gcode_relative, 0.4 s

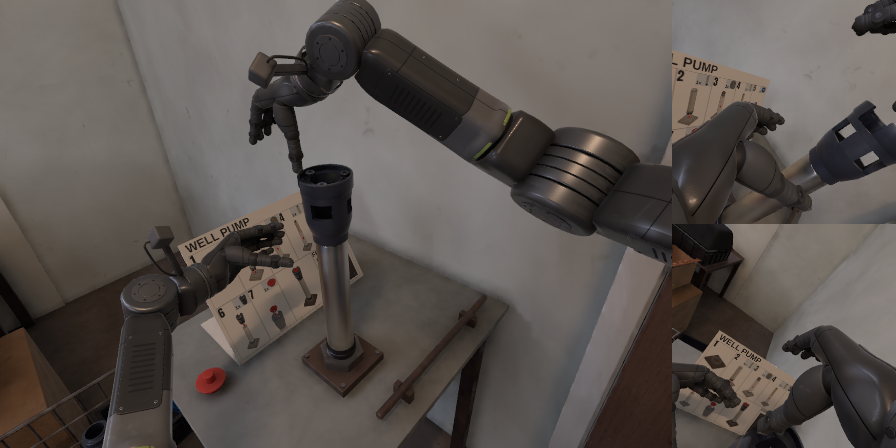R 674 46 486, 28 9 -96, 90 33 29, 95, tips 15 -9 124, 21 99 126, 4 103 126, -13 104 122, -28 102 104. L 645 70 326, -17 -98 -12, -99 17 0, 96, tips 15 10 124, 22 -104 125, 4 -103 125, -12 -104 122, -28 -100 105. Base. Camera 117 183 665, 80 -33 -50, -42 -90 -7

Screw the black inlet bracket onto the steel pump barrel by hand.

T1 G91 G1 X0.1 Y-0.2 Z-1.1 A0.0 B0.0 C0.0 S94.8
T2 G91 G1 X-12.5 Y-22.9 Z-35.3 A-6.4 B1.6 C-0.2 S95.9
